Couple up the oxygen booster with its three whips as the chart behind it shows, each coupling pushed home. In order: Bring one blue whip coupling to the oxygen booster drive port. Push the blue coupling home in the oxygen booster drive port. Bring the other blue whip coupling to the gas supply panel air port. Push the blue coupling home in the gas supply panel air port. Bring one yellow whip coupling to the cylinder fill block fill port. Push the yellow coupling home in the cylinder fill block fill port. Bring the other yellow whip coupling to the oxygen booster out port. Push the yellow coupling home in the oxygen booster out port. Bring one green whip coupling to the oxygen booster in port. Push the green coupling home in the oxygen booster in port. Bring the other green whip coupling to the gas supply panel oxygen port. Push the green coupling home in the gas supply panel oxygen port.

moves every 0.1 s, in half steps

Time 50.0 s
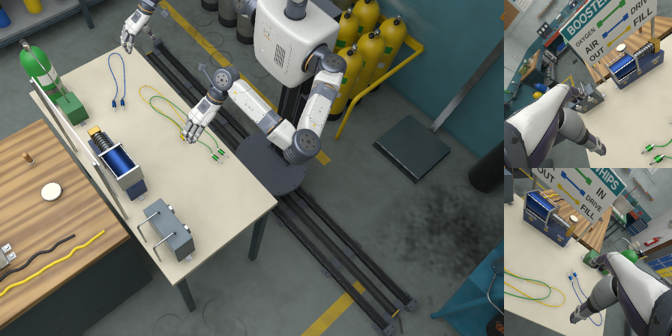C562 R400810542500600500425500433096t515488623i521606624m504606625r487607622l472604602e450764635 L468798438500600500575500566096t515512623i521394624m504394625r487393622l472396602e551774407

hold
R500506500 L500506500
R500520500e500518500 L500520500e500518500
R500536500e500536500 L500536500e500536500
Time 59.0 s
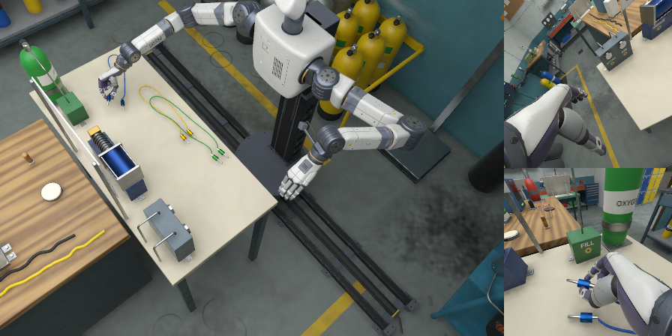C562 R354876525499577436400500500005t516533623i516561624m506545563r490542556l478541551e441830610 L551815396500600500575500566096t515512623i521394624m504394625r487393622l472396602e647787434

R493468494500518500500
R497480495498512499500
R499490498t501511497i502489497e498496501
hold
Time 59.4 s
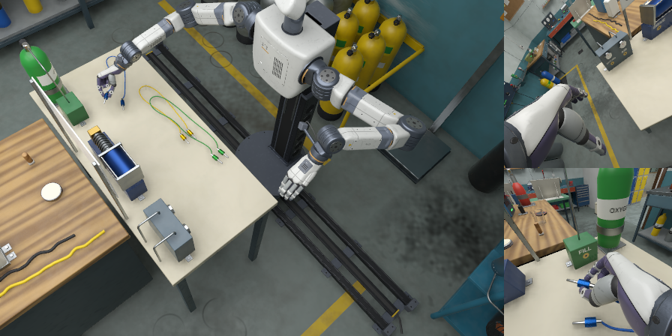C562 R353872524495576436400500508004t517534624i516561625m506545562r490543556l478541551e441830611 L551815396500600500575500566096t515512623i521394624m504394625r487393622l472396602e647787434

hold
hold
hold
B500504500
B500517500
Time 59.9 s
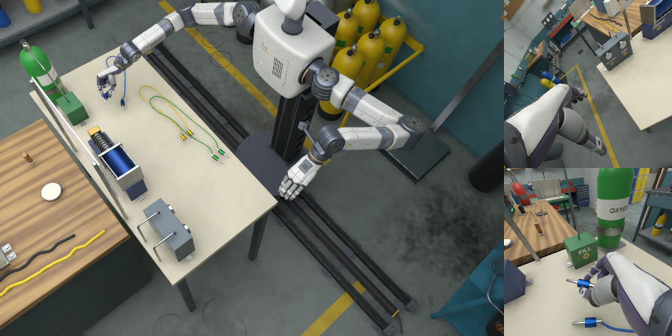C562 R354872524495576435400500508004t516534624i516561625m506545562r490543556l478541551e441830610 L551815396500600500575500566096t515512623i521394624m504394625r487393622l472396602e647787433

B500532500
R506494493502500501500 B500541500
B500540500
B500528500
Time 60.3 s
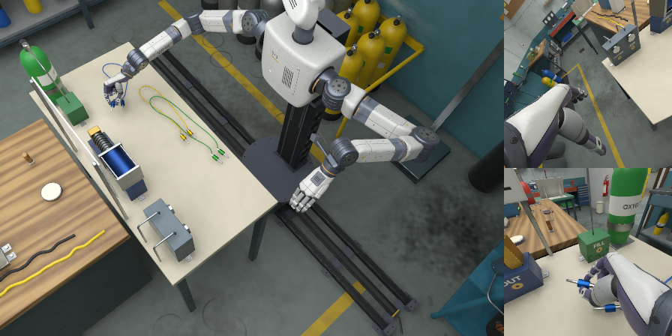C562 R365871511495577436400500508004t516534624i516561625m506545562r490543556l478541551e451830599 L562815383500600500575500566096t515512623i521394624m504394625r487393622l472396602e657787422

hold
hold
hold
hold
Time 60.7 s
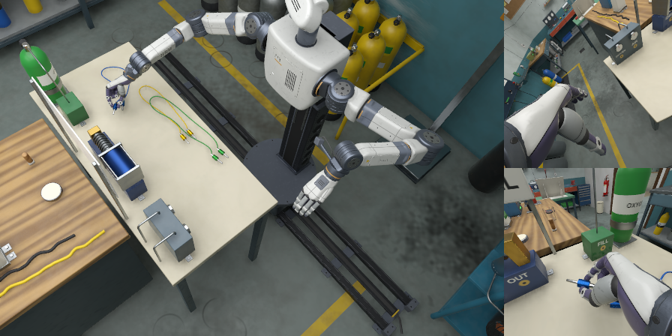C562 R365873511495576436400500508004t516534624i516561625m506545562r490543556l478541551e453830597 L563814383500600500575500566096t515512623i521394624m504394625r487393622l472396602e659787420

R506496493
hold
hold
hold
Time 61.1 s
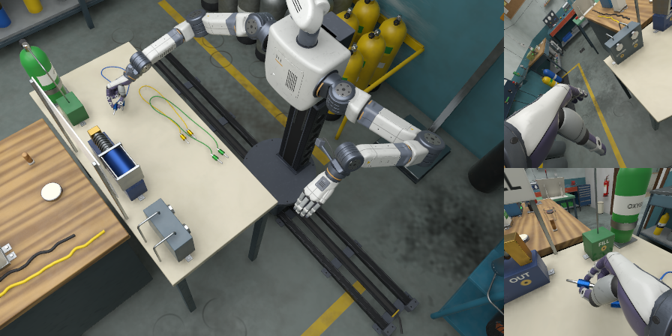C562 R366872509495577436400500508004t516534624i516561625m506545562r490543556l478541551e453830596 L564815382500600500575500566096t515512623i521394624m504394625r487393622l472396602e659787420

hold
hold
hold
hold
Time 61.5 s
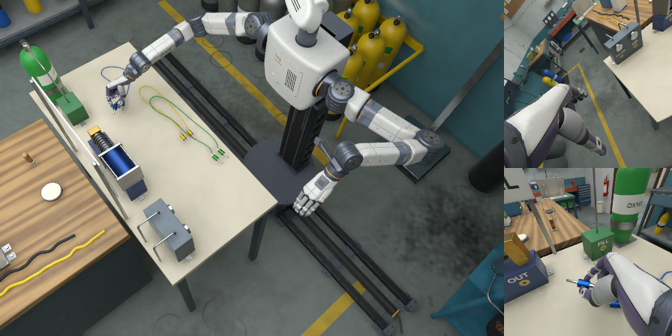C562 R366872510495576436400500508004t516534624i516561625m506545562r490543556l478541551e453830596 L563815382500600500575500566096t515512623i521394624m504394625r487393622l472396602e659787420

R508500492500504500500
R518502480500508500500
R534504460500512500500
R550504441500518500500
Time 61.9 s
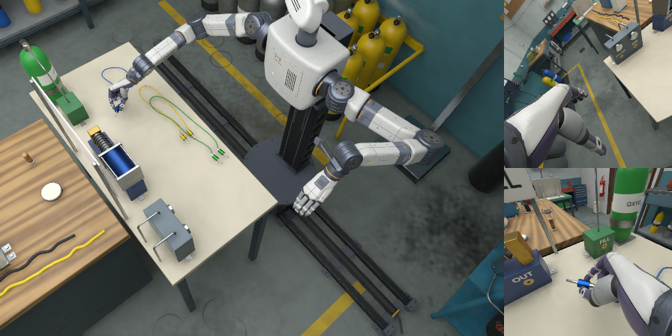C562 R370873505491576436401500513004t516534624i516561625m506545562r490543556l478541551e454833595 L563815382500600500575500566096t515512623i521394624m504394625r487393622l472396602e659787420

R562504426500524500500t502512496i502487495
R568502419500526500500t502515495i502484494
R574502415500528500500t503518494i503481493e517560426
R574504413500530500500t502521492i503480492e516556413
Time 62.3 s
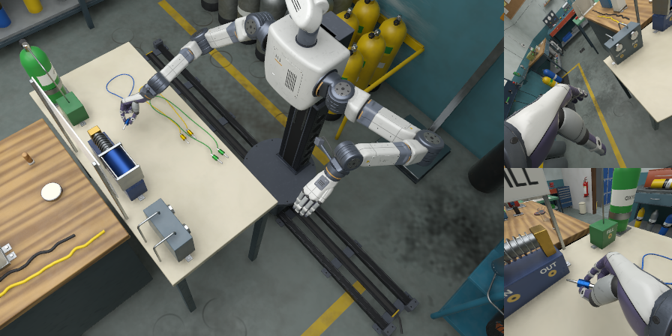C562 R384873489479576439405500532004t517534624i516561625m506545562r490543556l478541551e459847583 L563815382500600500575500566096t515512623i521394624m504394625r487393622l472396602e659787420

R572504412500528500500t503523491i504477491e521552402
R575506411501528498500t503526489i505475489e525548395
R574504413502528499500e527538389
R574506413502528501500e530530386
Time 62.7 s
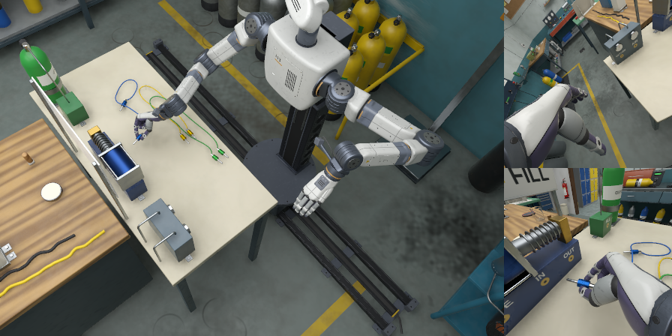C562 R398874473468576444413500550003t517534624i516561625m506545562r490543556l478541551e464857561 L563815382500600500575500566096t515512623i521394624m504394625r487393622l472396602e659787420

R575504411500528500500t503525490e533520383
R572504414500528500500e537510382
R564508418500526500500t502522491i504477490e540500389
R553514428502522501500t501515495i503484494e536492402
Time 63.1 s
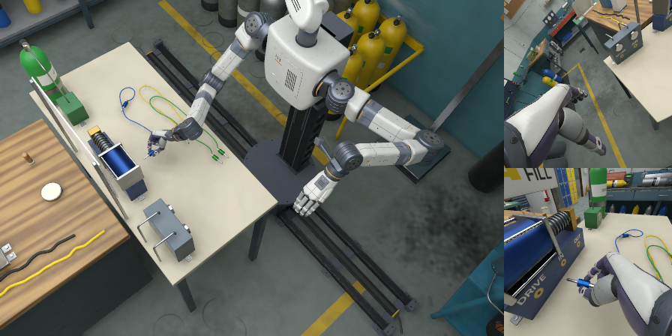C562 R414875452456576453427500569003t517534624i517561625m506545562r490543556l478541551e472860536 L563815382500600500575500566096t515512623i521394624m504394625r487393622l472396602e659787420

R535518441502516499500t500510497i500488496
R516522457501510498500t503510497i495488495
R503520476t505511497i499488496
R495516488500502500500i501489496
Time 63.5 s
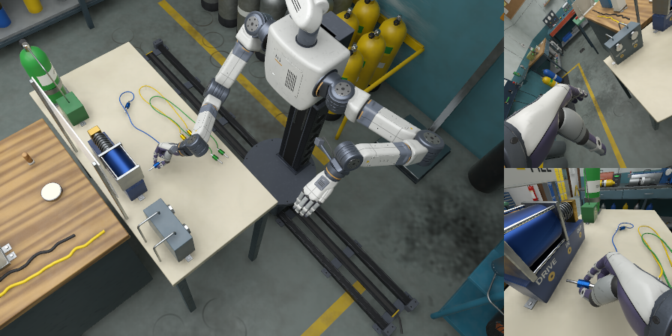C562 R419879442452577457433500575005t517533624i516561625m506545562r490543556l478541551e477858524 L563815382500600500575500566096t515512623i521394624m504394625r487393622l472396602e659787420

R495510496
hold
R500500500t500512496
hold
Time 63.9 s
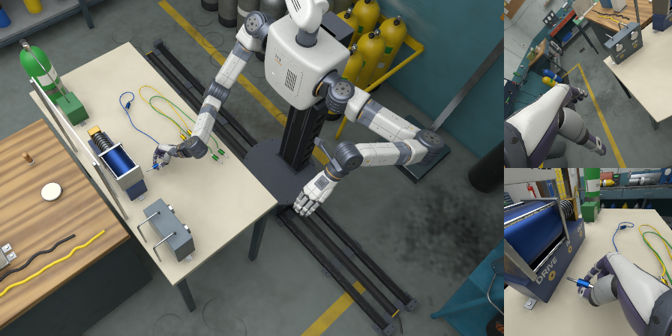C562 R418880442452577458434500575004t519533624i516561625m506545562r490543556l478541551e477857523 L563815382500600500575500566096t515512623i521394624m504394625r487393622l472396602e659787420

hold
R487500488
R475502477
R475502477
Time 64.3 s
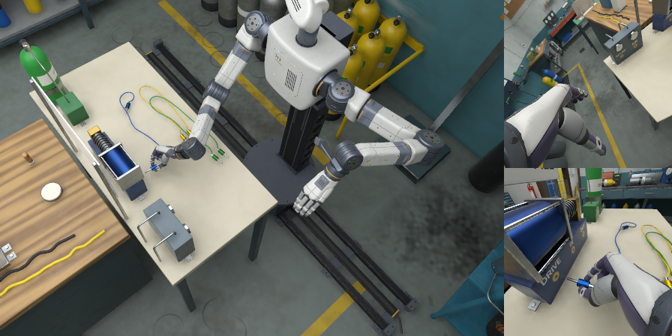C562 R416880439452577458434500575004t518533624i516561625m506545562r490543556l478541551e476855520 L563815382500600500575500566096t515512623i521394624m504394625r487393622l472396602e659787420

R482502483t500511497
R491500489
R497498497
hold
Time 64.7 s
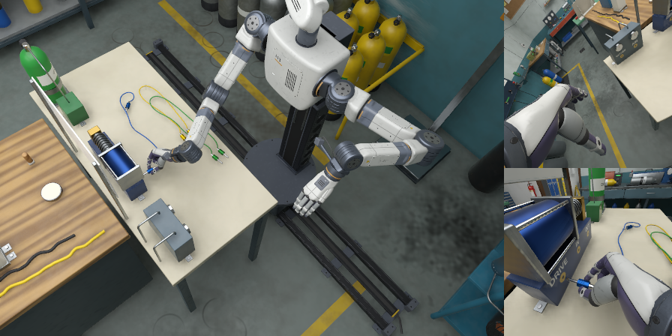C562 R413881437452577458434500575005t518533624i516561625m506545562r490543556l478541551e476853517 L563815382500600500575500566096t515512623i521394624m504394625r487393622l472396602e659787420

hold
hold
R495500496
R490500493
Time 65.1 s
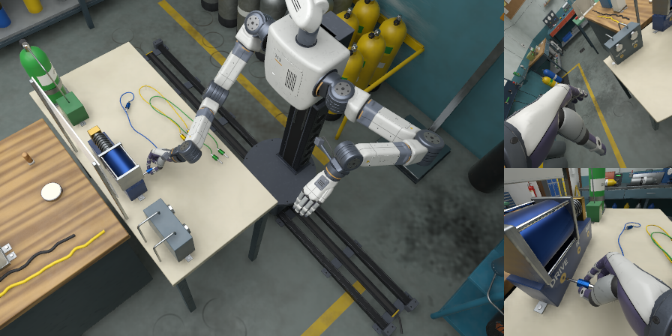C562 R412881436452577458434500575005t518533624i516561625m506545562r490543556l478541551e476853517 L563815382500600500575500566096t515512623i521394624m504394625r487393622l472396602e659787420

R488500490
R488502490
R490500491
R490498491t501513496i502488496
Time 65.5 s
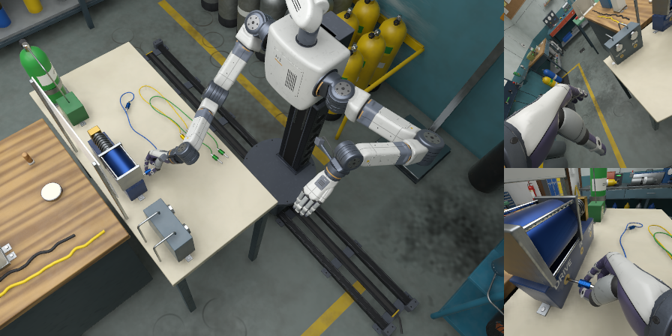C562 R410881435452577458434500575004t515533624i516561625m506545562r490543556l478541551e475851515 L564815382500600500575500566096t515512623i521394624m504394625r487393622l472396602e659787420

R492498492t502516495i502485495
Rt503518493i503482493
Rt500510496i501491497
Rt500511496i502490497
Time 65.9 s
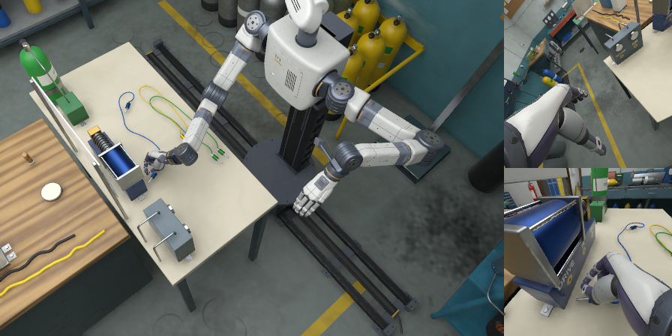C562 R409881434452577458434500575000t517542622i517552622m506545562r490543556l478541551e475850514 L563815382500600500575500566096t515512623i521394624m504394625r487393622l472396602e659787420

Rt498496503i499505504m500499512r500497510l501498509
Rt498497503i499504503
Rt499499502i499501502
Rt499503500i500496500
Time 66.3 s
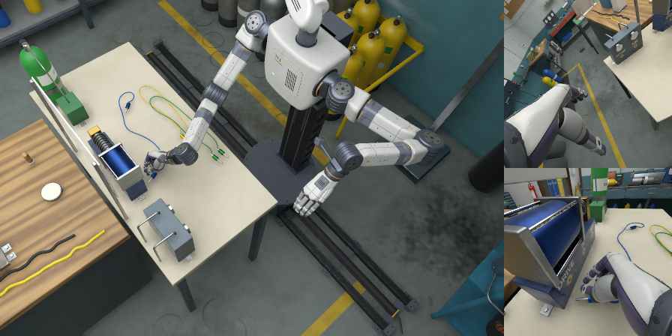C562 R409881434452577458434500575000t515540624i516556626m506544574r490540565l479539559e475850514 L563815382500600500575500566096t515512623i521394624m504394625r487393622l472396602e659787420

R505500505t500504500i501495500
R508500508t501509497i502491497m500500499l500500499
Rt502520492i503481491m500500497r500500497l500500497
Rt503526488i505475487l501500497
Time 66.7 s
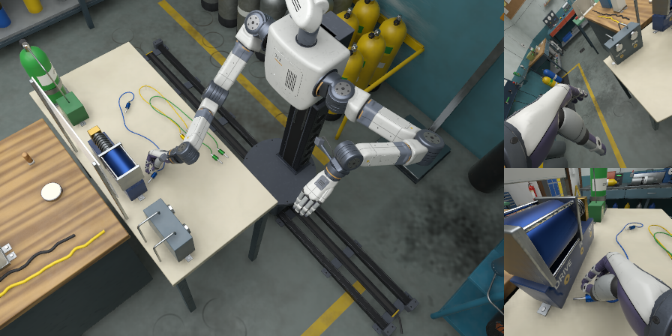C562 R410881435452577458434500575000t515543624i520552625m506544572r490540564l478539558e475852515 L563815382500600500575500566096t515512623i521394624m504394625r487393622l472396602e659787420

Rt502517494i501484493m500500497r500500497
Rt502511495i500488495l501500499
Rt502501498i500498498m500499500r500500501l501500500
Rt502487500i499511500m500500503r500500502l500500502
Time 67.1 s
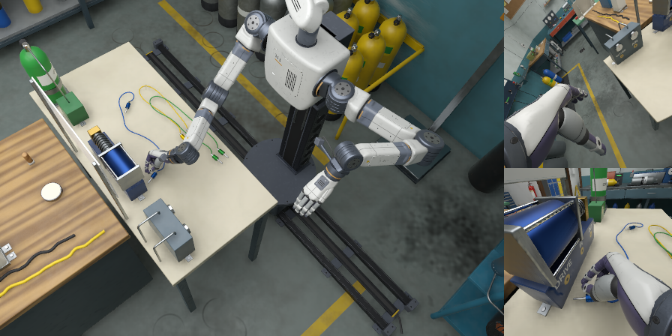C562 R410881435452577458434500575000t514542623i519553625m506543571r490540563l479539557e475851515 L563815382500600500575500566096t515512623i521394624m504394625r487393622l472396602e659787420

Rt500481501i497517501m500500504
Rt500483501r500500502
Rt500491500i498508500r500500502l500500502
hold
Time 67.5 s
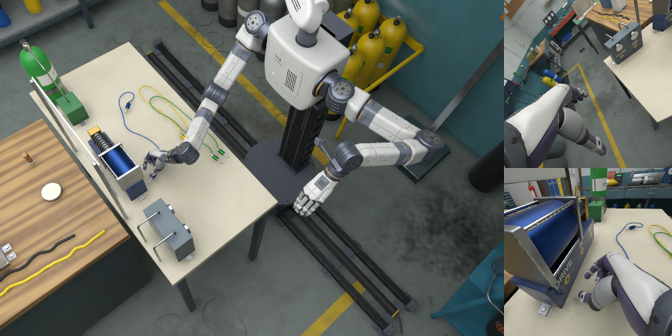C562 R410881435452577458434500575015t514525624i516568626m506544574r490540566l479539559e475851515 L563815382500600500575500566096t515512623i521394624m504394625r487393622l472396602e659787420

hold
R502500501t500499500i499501500
R503498503
R508492508
R515486514
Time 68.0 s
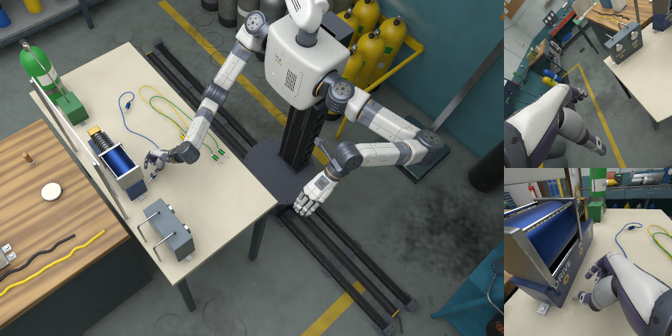C562 R411880436452577458434500575016t515525624i515569626m506544574r490540566l479539560e475852516 L563815382500600500575500566096t515512623i521394624m504394625r487393622l472396602e659787420

R521480520
R530474527
R532472528t500500501
R528476525
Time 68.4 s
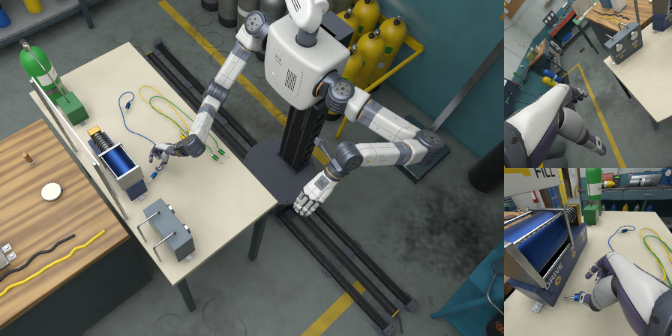C562 R417875441452577458434500575017t514524624i515569626m506544574r490540566l479539560e476856521 L563815382500600500575500566096t515512623i521394624m504394625r487393622l472396602e659787420

R518484517
hold
R502498501
hold
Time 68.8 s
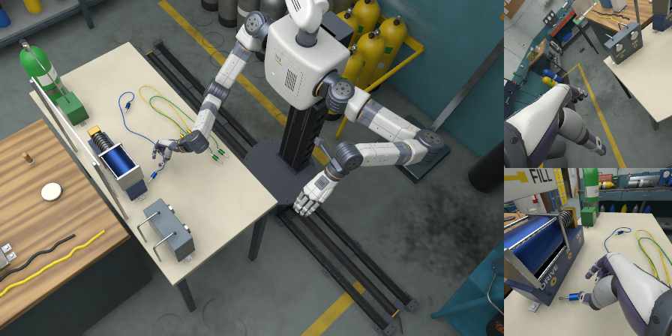C562 R420872443452577458434500575016t514525625i515569626m506544574r490540566l479539560e477857523 L563815382500600500575500566096t515512623i521394624m504394625r487393622l472396602e659787420

hold
Rt501501500 B500502500
B500509500
B500521500
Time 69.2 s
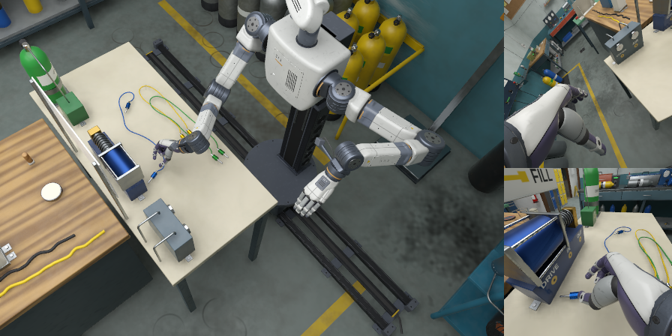C562 R421872442452577457434500575016t515525625i515569626m506544574r490540566l479539560e478857522 L564814381500600500575500566096t515512623i521394624m504394625r487393622l472396602e660787419

B500534500
B500545501
B500554501
B501560501
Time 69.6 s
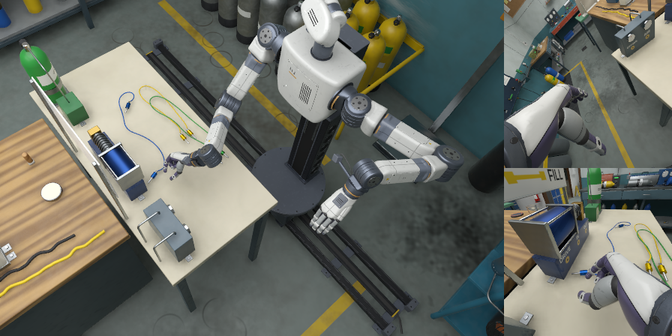C562 R435872426452577458434500575016t515525625i515569626m506544574r490540566l479539560e490857508 L579815365500600500575500566096t515512623i521394624m504394625r487393622l472396602e673787405

B501562500
B500562500
B500561501
B500557501
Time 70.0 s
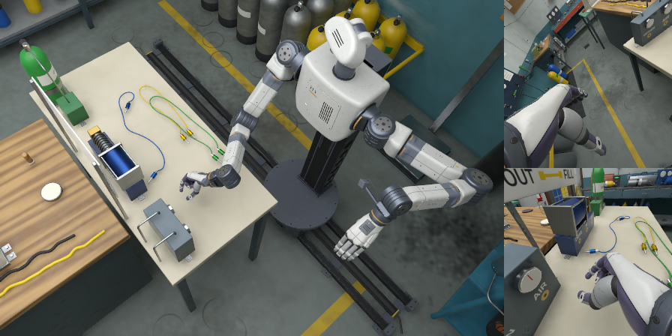C562 R454872405452577458434500575016t515525625i515569626m506544574r490540566l479539560e508857487 L598815344500600500575500567096t515512623i521394624m504394625r487393622l472396602e691787384

B500548501
B500538500
B501528500
B501517500
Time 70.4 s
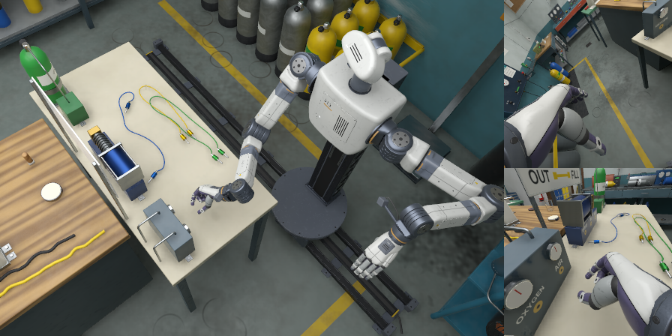C562 R464872392452577458434499575016t515525625i515569626m506544574r490540566l479539560e520857473 L608815331500600500575500567096t515512623i521394624m504394625r487393622l472396602e703787371

hold
hold
hold
hold
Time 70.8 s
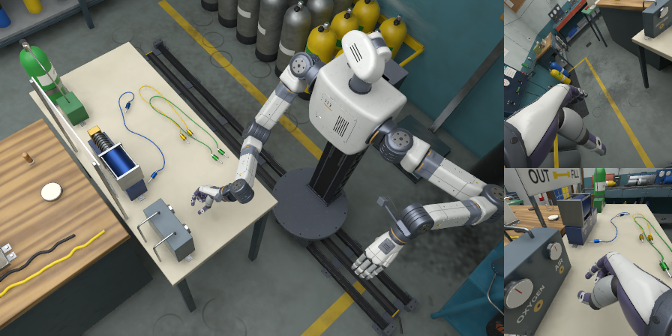C562 R464872393452577457434500575016t515525625i515569626m506544574r490540566l479539560e521857472 L608815332500600500575500567096t515512623i521394624m504394625r487393622l472396602e704787370

hold
hold
hold
hold
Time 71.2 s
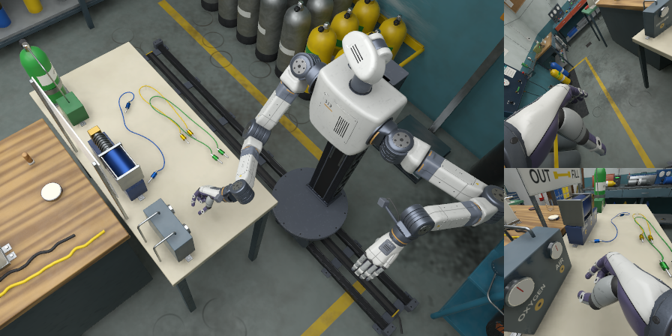C562 R464872392452577458433500575016t515525625i515569626m506544574r490540566l479539560e521857472 L608815332500600500575500567096t515512623i521394624m504394625r487393622l472396602e704787370

hold
hold
R493500509
R484500520500498500500
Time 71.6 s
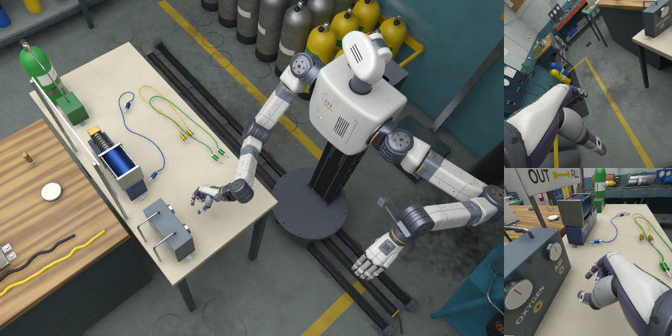C562 R463872394452577458433500575016t515525625i515569626m506544574r490540566l479539560e521858473 L608815331500600500575500567096t515512623i521394624m504394625r487393622l472396602e704787370

R470500539500496500500
R457500556500494500500
R444500571500492500500e469508572
R438498580500492500500e466504584
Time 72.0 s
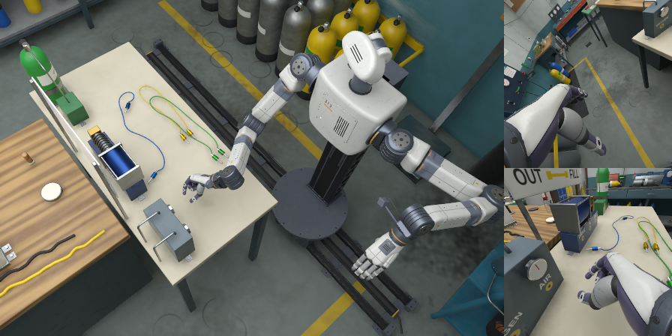C562 R453872407454577455430500571016t515525625i515569626m506544574r490540566l479539560e516859484 L608815332500600500575500567096t515512623i521394624m504394625r487393622l472396602e704787370

R434498585500492500500e470500585
R432500587500492500500e475496587
R435498583500492500500e478490583
R435498583500492500500e479486581
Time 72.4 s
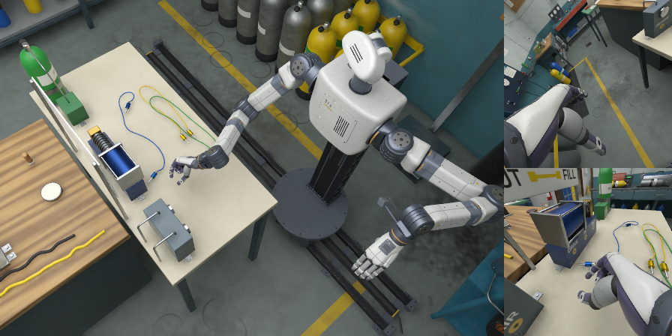C562 R440872423457577453426500567016t515525625i515569626m506544574r490540566l479539560e510858503 L608815332500600500575500567096t515512623i521394624m504394625r487393622l472396602e704787370

R435500583500490500500e481484582
R440504579500490500500e486482577
R447510570500486500500e489480574
R454516560498482499500e493480569
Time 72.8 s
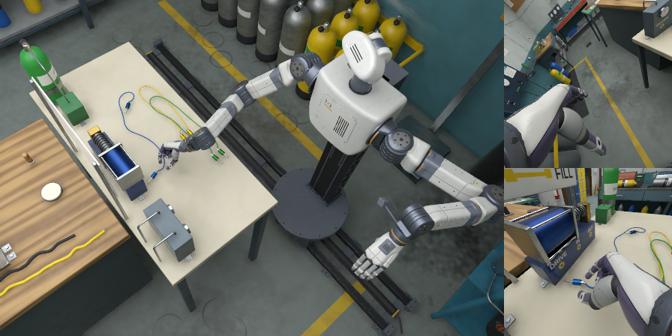C562 R426874441462577448419500559016t515525625i515569626m506544574r490540566l479539560e507854520 L608815332500600500575500567096t515512623i521394624m504394625r487393622l472396602e704787370

R464520546498482501500e496482557
R474520532499484502500
R484516520500486500500
R490510512500492500500
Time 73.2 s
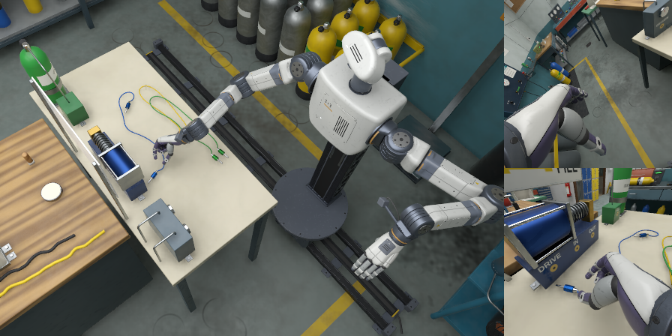C562 R421878447468577444413500549016t515525625i515569626m506544574r490540566l479539560e506851530 L608815332500600500575500567096t515512623i521394624m504394625r487393622l472396602e704787370

R496506505500496500500
hold
R500502500
hold
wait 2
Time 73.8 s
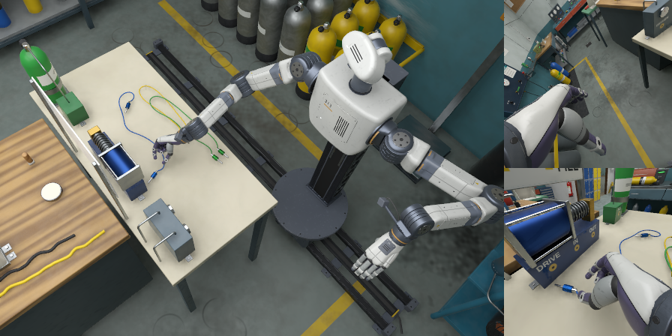C562 R421878448469576444412500548016t515525625i515569626m506544574r490540566l479539560e506851531 L608815332500600500575500567096t515512623i521394624m504394625r487393622l472396602e704787370

R495506490
R487512480
R481524465500498500500
R477530458
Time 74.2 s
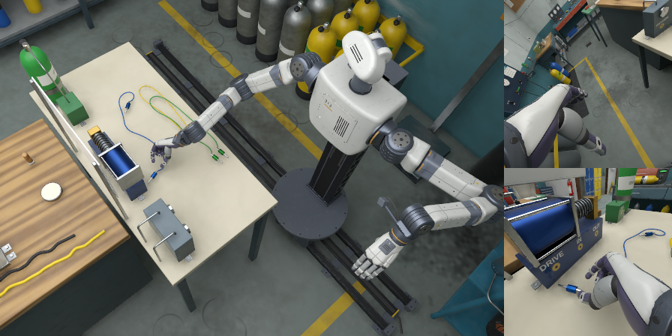C562 R418881444469577443412500548016t515525625i515569626m506544574r490540566l479539560e505852526 L608815332500600500575500567096t515512623i521394624m504394625r487393622l472396602e704787370

R479534463502498501500
R486532475
R494530486
R498526493
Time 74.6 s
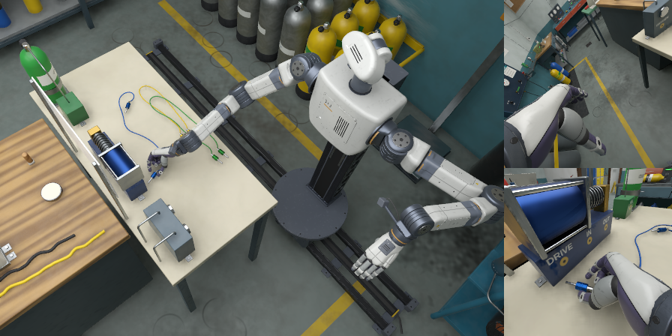C562 R415888437470577444412500547016t515525625i515569626m506544574r490540566l479539560e505853518 L608815332500600500575500567096t515512623i521394624m504394625r487393622l472396602e704787370

R497520497
R499514498
Rt499500500
hold
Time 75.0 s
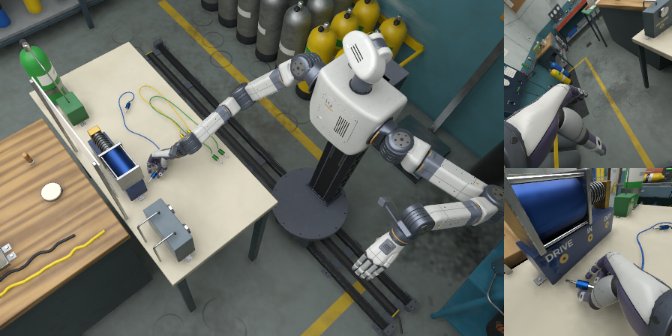C562 R415890437469577444412499547015t516526625i515569625m506544574r490540566l479539560e505854516 L609815332500600500575500567096t515512623i521394624m504394625r487393622l472396602e704787370

Rt499505500i500495500
hold
Rt499506500i500495500
Rt499505500i501493500
Rt499505500
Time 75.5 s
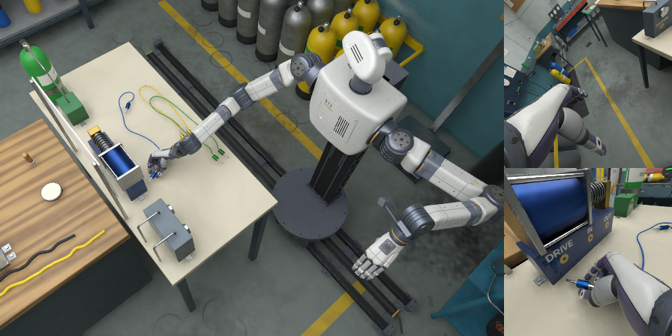C562 R415890437469577444412499547009t516531625i515565626m506544574r490540566l479539560e505854516 L609815332500600500575500567096t515512623i521394624m504394625r487393622l472396602e704787370

Rt499506499i501493499
Rt499502499i500497499
Rt499512496i501487496m500500498r500501499l500500499
Rt500522491i503478491m500500497r500500497l500500497
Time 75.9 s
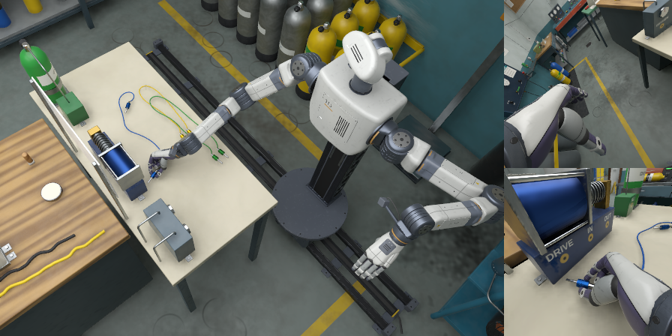C562 R415890437469577443412499547005t517532625i516562626m506544574r490540566l479539560e505854516 L609815332500600500575500567096t515512623i521394624m504394625r487393622l472396602e704787370

Rt502529488i505471487m500500497l501500497
Rm500500497r500500497
Rm500500497r500500497l501501498
Rm500500497l501500498
Rm500500497r500500497l500500498
Rm500500497r500500497l500500498
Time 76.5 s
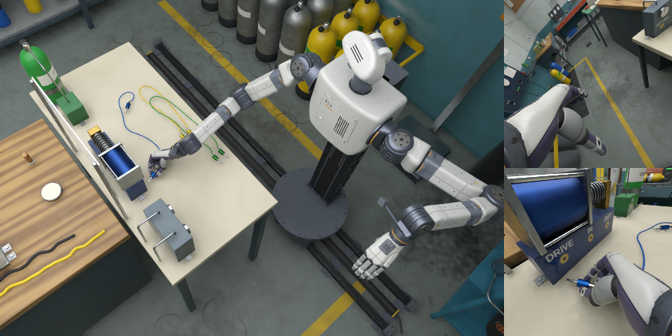C562 R414890437469577443412499547003t516534624i516561625m507544568r490540560l479540555e505854516 L608815332500600500575500567096t515512623i521394624m504394625r487393622l472396602e704787370

hold
R500500500m500500497r500501497l500501498
R501490502501502498500e494494507
R505470505500504500500e492492512
R510450509500506500500t501520493i504479492m500501497r500501498l500501498e494492513
